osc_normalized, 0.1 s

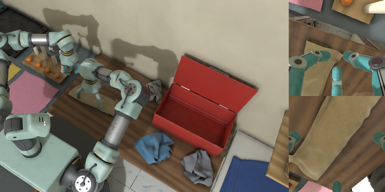R 432 51 85, 0 0 -100, -100 -10 0, 132, tips 0 -74 147, 64 37 147, -64 37 147. L 488 227 115, 0 0 -100, 65 76 0, 26, tips 0 21 147, 18 -10 147, -19 -10 147. Base. Camera -85 -412 1232, 49 18 -85, 49 -87 10

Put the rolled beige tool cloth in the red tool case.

[0.000, 0.000, -0.013, 0.000, 0.000, 0.000, -0.86, 0.000, 0.000, 0.000, 0.000, 0.000, 0.000, 0.000, 0.000, 0.000, 0.000, 0.000, 0.000, 0.000, 0.000, 0.000, 0.63, 0.000, 0.000, 0.000, 0.000, 0.000, 0.000, 0.000, 0.000, 0.000, 0.000, 0.000, 0.000]
